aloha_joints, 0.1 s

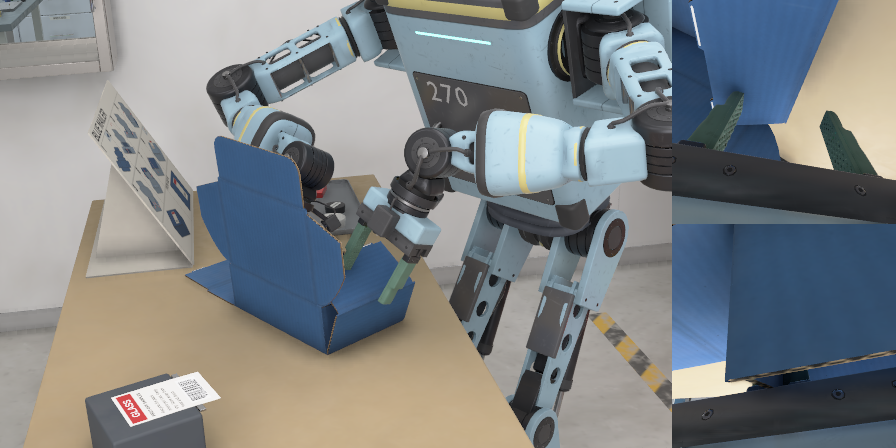R joints 88 31 -95 109 34 -78 87, 501 -99 822, 51 1 -86, -1 100 0, 2. L joints 98 51 -90 118 61 -60 77, 498 161 913, 39 -30 -87, -2 94 -33, 77. Torso joints 447. Base. Camera 1319 1111 1487, -59 -72 -36, -76 64 -5
[1.710, 0.898, -1.565, 2.067, 1.067, -1.050, 1.352, 0.70, 1.535, 0.533, -1.653, 1.911, 0.593, -1.363, 1.512, 0.02, 0.447, 0.000, 0.000, 0.000]

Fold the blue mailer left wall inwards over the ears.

[1.670, 0.834, -1.580, 2.030, 1.022, -1.001, 1.396, 0.61, 1.522, 0.532, -1.665, 1.901, 0.565, -1.349, 1.518, 0.00, 0.447, 0.000, 0.000, 0.000]
